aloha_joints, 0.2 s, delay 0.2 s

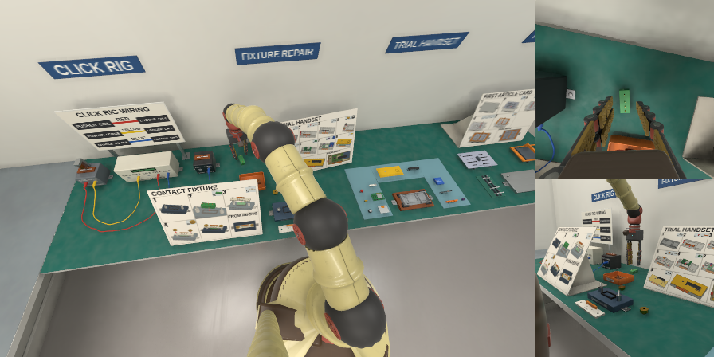R joints -35 57 15 52 0 56 5, 675 450 70, 0 0 -100, 50 -86 0, 47. Torso joints 265. Base. Camera 46 208 939, 49 7 -87, 15 -99 0
[-0.608, 0.993, 0.266, 0.899, 0.002, 0.979, 0.080, 0.35, 0.265, 0.000, 0.000, 0.000]

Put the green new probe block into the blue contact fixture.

[-0.607, 1.030, 0.281, 0.889, 0.002, 0.938, 0.079, 0.31, 0.265, 0.000, 0.000, 0.000]
